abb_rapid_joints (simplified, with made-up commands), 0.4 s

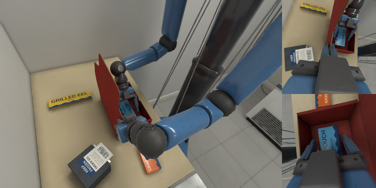R joints 6 -14 100 40 -81 -85, 378 -106 917, 17 62 -77, 96 -27 0, 89. L joints -9 17 87 47 -103 -83, 494 -12 1061, -17 -70 -70, -97 24 0, 8. Torso joints 845. Base. Camera 689 215 1559, -52 -43 -74, -73 67 12
T_ROB_R: MoveAbsJ [6.0,-14.1,100.1,39.6,-80.8,-85.0], v10, fine, tool0;
T_ROB_R: g_MoveTo 89.1;
T_ROB_L: MoveAbsJ [-9.0,17.1,87.3,47.4,-103.5,-83.0], v10, fine, tool0;
T_ROB_L: g_MoveTo 8.1;
Set_torso [845.0];
Set_base [0.0,0.0,0.0];

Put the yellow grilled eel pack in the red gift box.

T_ROB_R: MoveAbsJ [7.4,-16.4,117.4,21.3,-96.4,-75.1], v300, fine, tool0;
T_ROB_L: MoveAbsJ [-8.9,17.1,86.7,47.4,-103.2,-83.4], v10, fine, tool0;
T_ROB_L: g_MoveTo 7.7;
